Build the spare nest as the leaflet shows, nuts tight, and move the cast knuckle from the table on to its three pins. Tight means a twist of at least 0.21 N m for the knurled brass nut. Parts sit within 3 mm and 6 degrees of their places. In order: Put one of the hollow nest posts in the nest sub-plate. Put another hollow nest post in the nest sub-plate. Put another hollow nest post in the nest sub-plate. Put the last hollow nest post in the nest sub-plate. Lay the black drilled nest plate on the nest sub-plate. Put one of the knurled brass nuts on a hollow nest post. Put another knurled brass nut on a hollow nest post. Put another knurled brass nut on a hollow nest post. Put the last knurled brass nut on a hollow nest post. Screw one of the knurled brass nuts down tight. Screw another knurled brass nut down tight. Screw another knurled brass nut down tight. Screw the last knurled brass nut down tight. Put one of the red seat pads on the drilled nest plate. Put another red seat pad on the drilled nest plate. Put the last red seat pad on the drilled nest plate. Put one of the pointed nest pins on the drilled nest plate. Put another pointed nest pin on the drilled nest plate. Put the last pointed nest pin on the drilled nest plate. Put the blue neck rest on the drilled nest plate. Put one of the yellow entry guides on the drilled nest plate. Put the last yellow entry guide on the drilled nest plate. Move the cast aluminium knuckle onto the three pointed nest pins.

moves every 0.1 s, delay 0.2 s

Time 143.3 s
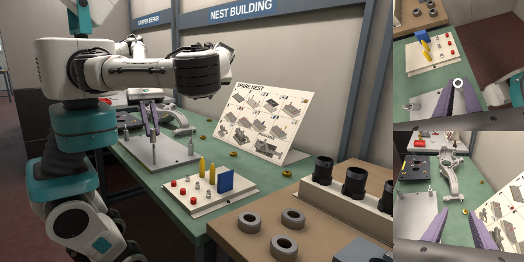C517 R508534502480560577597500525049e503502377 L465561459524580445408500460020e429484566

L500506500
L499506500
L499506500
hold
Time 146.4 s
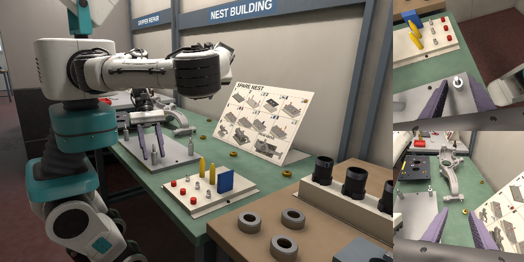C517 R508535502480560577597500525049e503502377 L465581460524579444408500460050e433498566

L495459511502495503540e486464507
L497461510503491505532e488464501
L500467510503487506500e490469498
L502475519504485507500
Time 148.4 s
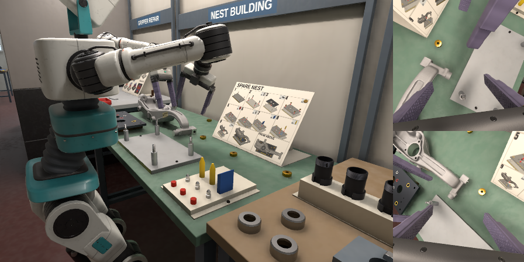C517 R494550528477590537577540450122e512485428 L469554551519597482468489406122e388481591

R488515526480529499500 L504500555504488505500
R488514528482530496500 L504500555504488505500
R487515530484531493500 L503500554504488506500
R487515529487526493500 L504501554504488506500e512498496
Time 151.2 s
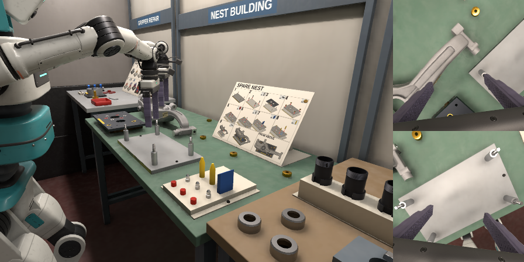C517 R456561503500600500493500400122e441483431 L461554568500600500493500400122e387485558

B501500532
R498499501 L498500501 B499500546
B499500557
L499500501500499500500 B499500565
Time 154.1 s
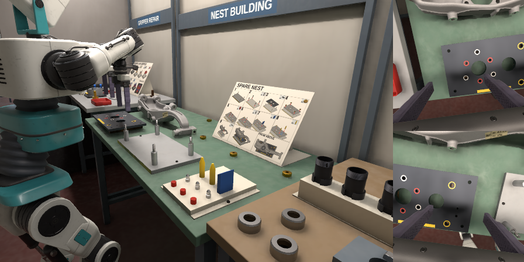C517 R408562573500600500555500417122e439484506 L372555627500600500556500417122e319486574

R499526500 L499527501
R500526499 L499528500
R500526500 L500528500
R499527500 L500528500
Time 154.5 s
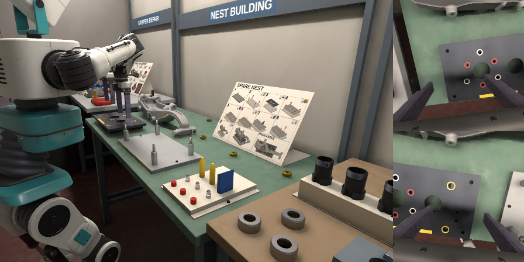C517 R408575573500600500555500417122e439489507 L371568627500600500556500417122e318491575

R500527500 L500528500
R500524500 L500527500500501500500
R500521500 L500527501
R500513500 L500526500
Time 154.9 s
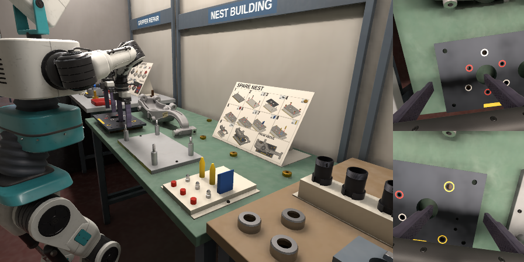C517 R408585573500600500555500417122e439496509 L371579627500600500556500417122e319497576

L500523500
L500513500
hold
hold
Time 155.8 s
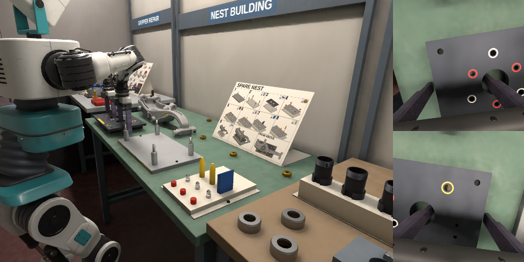C517 R408590573500600500555500417101e438498509 L371590627500600500555500417122e320502576

R500500500500500500490
R500500500500500500490 L500500500500500500460
R500500500500500500490 L500500500500500500460
L500500500500500500490
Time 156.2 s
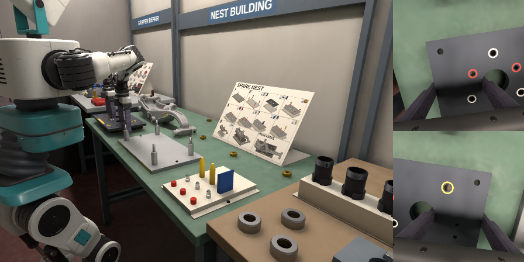C517 R408590573500600500555500417099e438498509 L371590627500600500555500417097e320502576

L500500500500500500490
L500500500500500500490
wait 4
R500490500 L501490500
R501479499 L501479499
R503471497 L503470497
R506468492 L506467492
R509474487 L509474487
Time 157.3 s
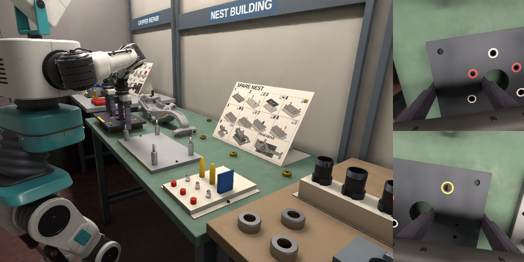C517 R408584573500600499555500417099e440494508 L372584627499600500555500417097e319499576

R511481485 L511481485e498486498
R511486483 L512485483e500487498
R512486482 L513486482e500489498
R512486481 L513487481e501492499
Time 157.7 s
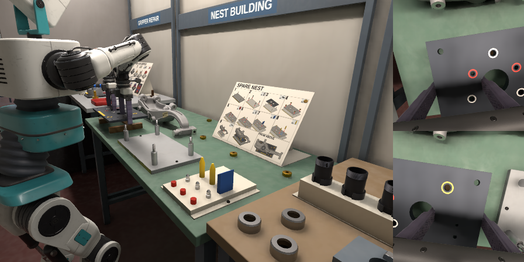C517 R413577567500600500555500417099e448486504 L376577621499600500555500417097e318493576

R512487482 L512487482e502492499
R512488482 L512488482e500492498
R512488482 L513488482e502492498
R513489482 L513489482e503492498
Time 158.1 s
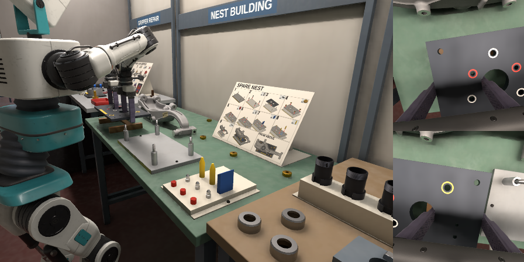C517 R418573559500600500555500417099e455480498 L382573613499600500555500417097e319490575

R513490481 L513490481e503493498
R513491480 L513491480e504493498
R513492480 L514492480e505494498
R514494479 L514494479e506494498
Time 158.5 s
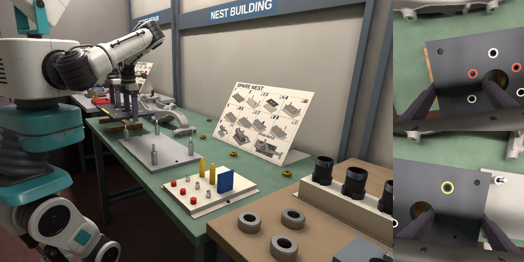C517 R424570551500600500555500417099e463476491 L388570605499600500555500417097e321487574

R514495479 L515495479e507495498
R514496479 L515496479500500499500e507495498
R514497479 L515497479
R514497479e512494482 L515497479
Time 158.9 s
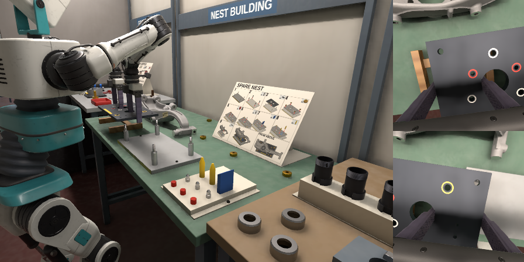C517 R430569542500600500555500417099e469474484 L394569597499600500555500417097e325485574

R514496478e512495482 L515496478
R514496478e513496481 L515496478
R514497479e512497481 L515496479
R514497479e511498480 L515497479
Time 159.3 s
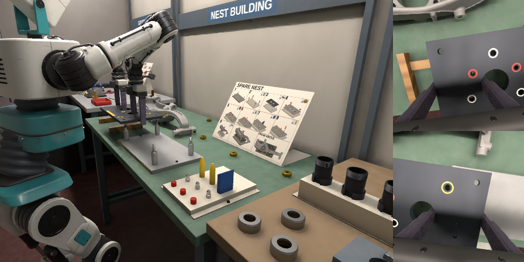C517 R438569532500600500555500417099e475472476 L402570586499600500555500417097e329484573

R514497479e511498479 L515496478
R514496479e511498479 L515496478
R514497479e511499478 L515496479
R514497479 L515497479
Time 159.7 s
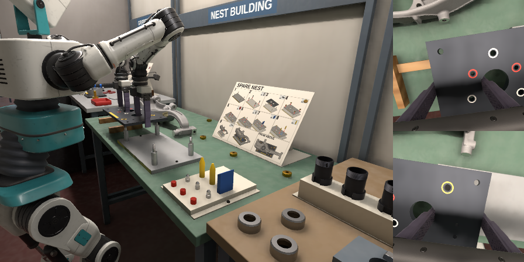C517 R444570523500600501555500417099e481471466 L408570577499600500555500417097e335483571

R514497479e513507476 L515497479
R514497478e515512474 L514497478500500498500
R514497478e512511475 L514497478
R513497479e512513473 L515496479
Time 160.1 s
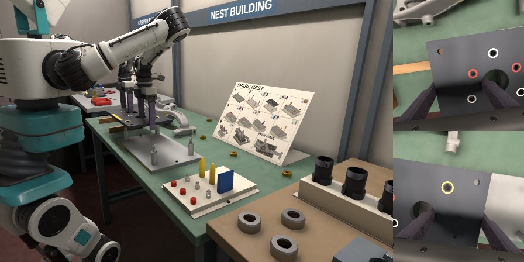C517 R450570515500600500555500417099e486474455 L414570569500600500555500417097e341483569

R514497479e512515471 L515496480
R514498479 L515496479
R514498479 L515496479
R514497479e506513472 L515497479
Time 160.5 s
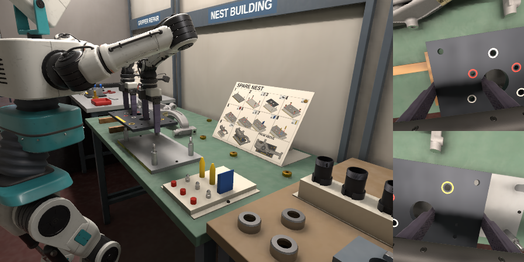C517 R457570505500600501555501417099e491479443 L421570559500600500555500417097e348482566

R514497479e506517471 L515497478
R514497479e504515470 L515496478
R514497479e501512472 L514496478
R514497479e500514471 L514496479
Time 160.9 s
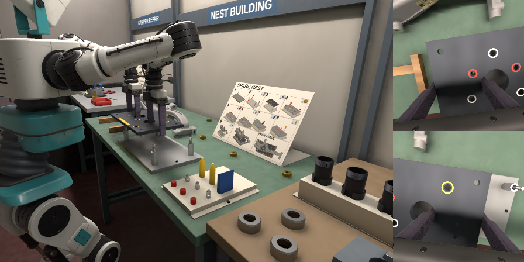C517 R463570497500600500555500417099e494486430 L427570552500600500555500417097e355483562

R514498479e499517472 L515497479
R514498479 L515497479
R514497479 L515496479
R514497479 L514496479
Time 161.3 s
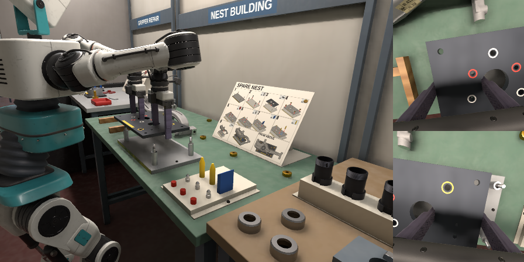C517 R470571488500600500555500417099e493493417 L433571543500600500555500417097e362483558

R514497479 L514496479
R513497480 L513497480
R511497483 L512497483
R506497490 L506497490
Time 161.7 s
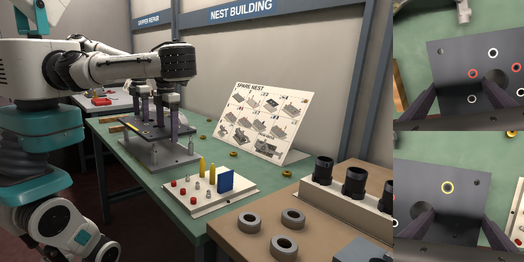C517 R476571479500600501555501417099e490499405 L440571534500600500555500417097e369484552

L502496497
hold
hold
R498502499500500500500 L499500499
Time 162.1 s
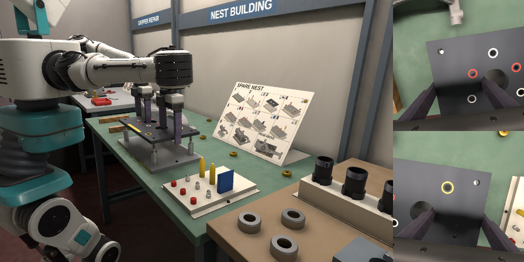C517 R478571477500600500555500417099e489501402 L442571532500600500555500417097e371485551

R498506498 L498504498501500499500
R498506498 L498504498
R499503500 L499502500
R499503500 L500501500
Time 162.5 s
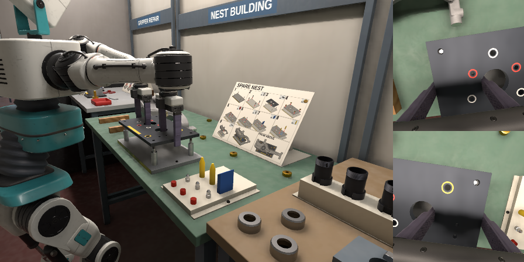C517 R478573477500600501556501417099e489502402 L441573531500600501555500417097e371486551

R500503499 L500501499
L500499499
hold
hold
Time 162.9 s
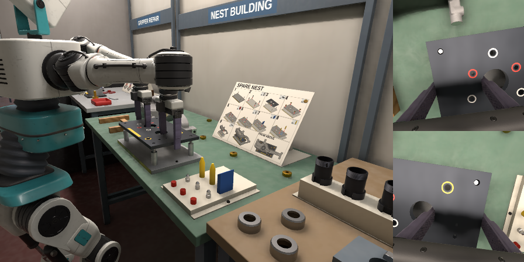C517 R477576477500600501555501417099e489502402 L441576531500600501555501417097e371487551

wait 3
R499496499
hold
hold
R498502500 L498501501
R497507501 L497506502
R497508501 L497508502
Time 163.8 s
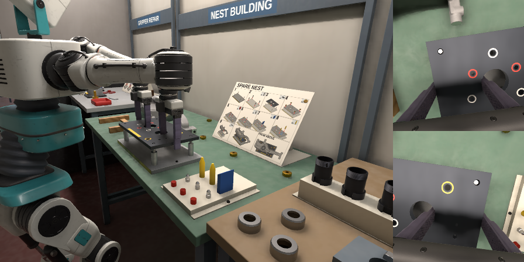C517 R477576477500600501555501417099e489502402 L441576531500600501555500417097e371487551

R497506501 L498506502
R497505501 L498504502
R497504501 L498503501
R498502499 L499501500
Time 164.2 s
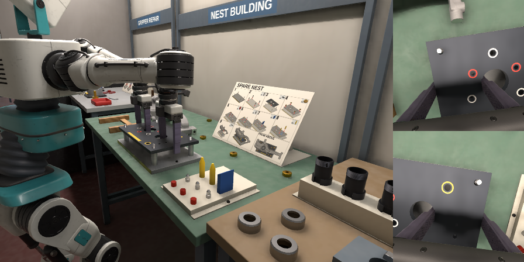C517 R477581477500600501555500417099e490502403 L441581532501600501555500417097e372489551

R499502499 L500501499
R499502498
hold
hold
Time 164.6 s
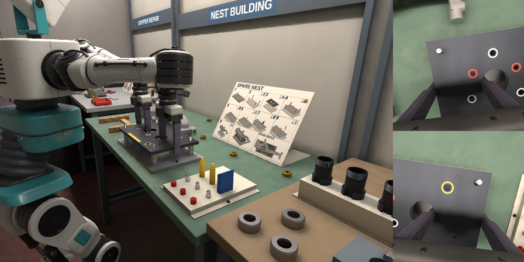C517 R477581477500600501555500417099e490502403 L441581532501600501555500417097e372490551

R500497500 L500497500500500499500
hold
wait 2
R499496500 L499496500
hold
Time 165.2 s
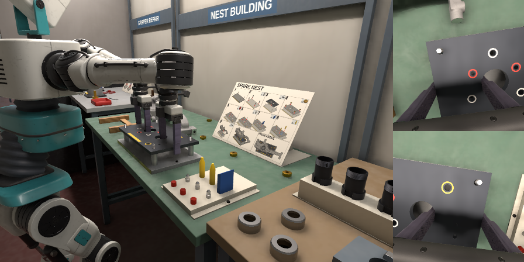C517 R477581477500600501555500417099e490502403 L441581532501600501555500417097e372489551

hold
hold
R500500500500500500519 L500500500500500500521
hold
hold
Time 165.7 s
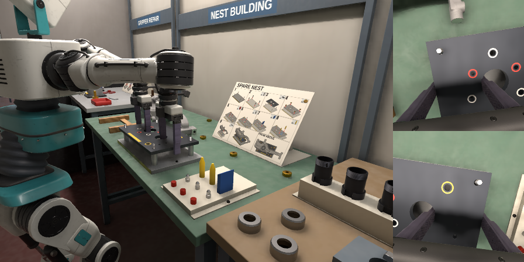C517 R477581477500600501555500417099e490502403 L441581532501600501555500417097e372490551

hold
R499500499
hold
R500497499 L499497499
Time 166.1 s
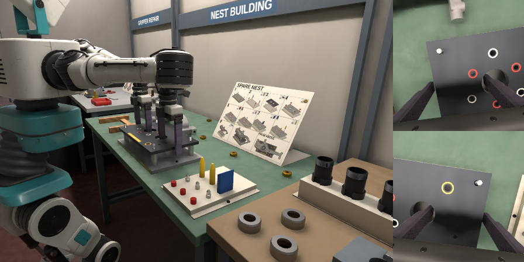C517 R477581477500600501555500417118e490502403 L441581532501600501555500417118e372490551

R499488499 L499486499500500501500
R499477499 L500474499
R499466499500498501500 L500464500500498501500
R499460500500495501500 L498459501500495501500
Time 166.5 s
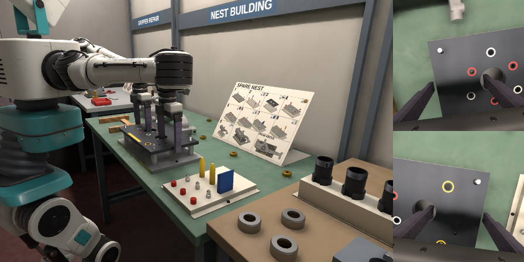C517 R477575477500600501555500417118e489502402 L441575531500600501555501417118e371487551

R497463504499491500500 L491462503500491500500
R491469510499487500460 L481470506499487500460
R482478522499485500460 L467480511499487500460
R474485532499485500460e510470541 L456488514500488500460
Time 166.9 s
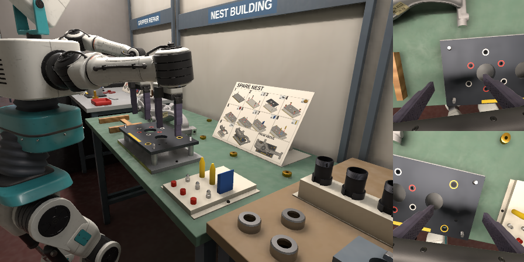C517 R475560479500600501566501425118e490498405 L437559533500600501566500425118e365477552

R469491537500487500500e507468549 L451493516500490500460
R468494539501490500460e503472550 L450495516499492501460
R468497539501492501472e499477553 L450497516499493501472
R469498537500493501500 L450499516500494501500
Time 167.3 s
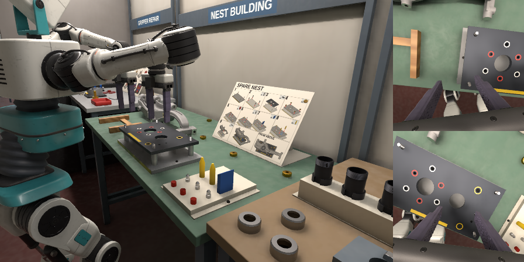C517 R462555494501600500579499439078e493485425 L416555539501600500577499436078e346470562

R474499531501494500500 L450499517500494501500
R481500522501496500500 L452500515500494501500e454496507
R491500511 L461501512500495501500
L472501509500496501500
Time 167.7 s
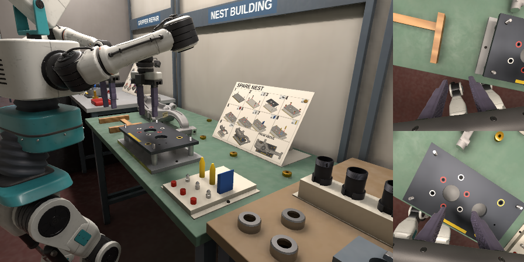C517 R451554507501600499584499446050e491479444 L395554546501600500582499443050e325468567

L486501505
L496500502
R500500500
hold
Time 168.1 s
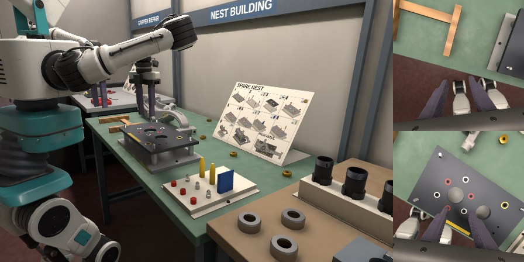C517 R451554508500600500584500446050e491479445 L387555548501600500584500446050e317468567

hold
hold
R501500501
R502500501
hold
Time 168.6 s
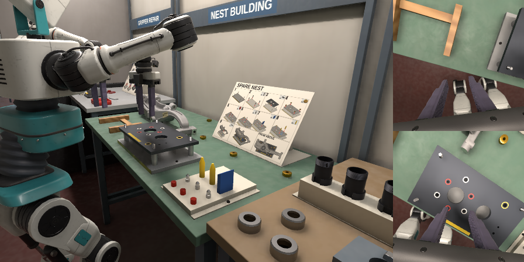C517 R451554508500600500584500446050e491479445 L387555548500600500584500446050e317468567

hold
hold
B503500495
B510500483
L500500500 B519500467
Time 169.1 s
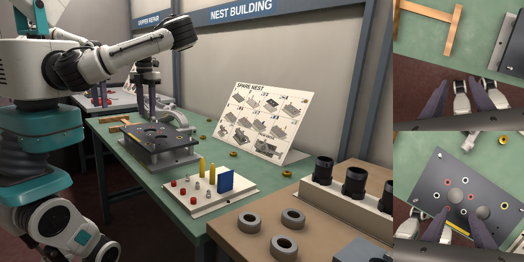C517 R452554508500600500584500445050e491479445 L389554548500600500584500445050e318468568

B528499453
R501501500 L502500500 B534498441
B538497434
B540497431
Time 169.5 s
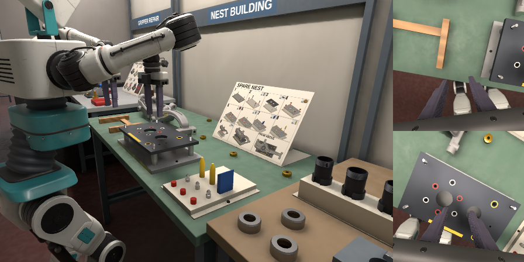C517 R464554504500600500576500435050e495479436 L406554553501600500576500435050e339468581

B539498433
B535498439
B529499449
L499500500500500500500 B522499462
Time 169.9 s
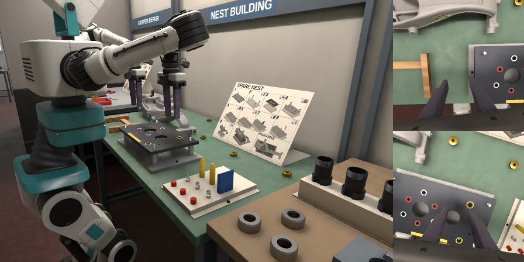C517 R482555496500600500562500421050e499479423 L436555555500600500562500421050e376468596

L499500500 B513500478
hold
R499499501 L498499500
hold
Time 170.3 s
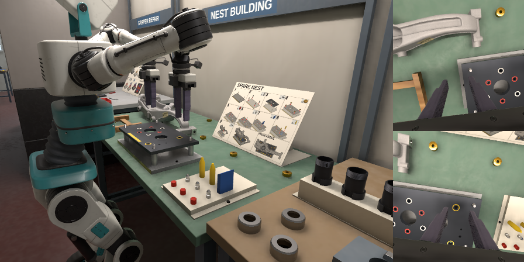C517 R489555492500600500555500417050e499479418 L447555554500600500555500417050e391468600

R500500500
hold
hold
L500500500
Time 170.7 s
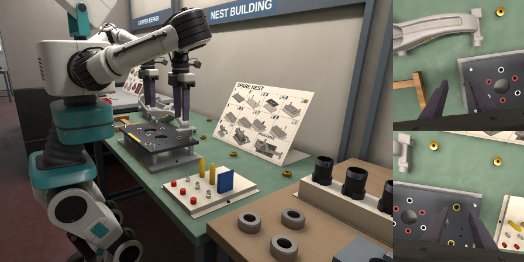C517 R488554492500600500556500417050e499479418 L446554554500600500556500417050e390468600

hold
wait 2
R510493500 L511500510501501498503
R522486499 L524500521502502495500
R535488499 L533500530503502493500
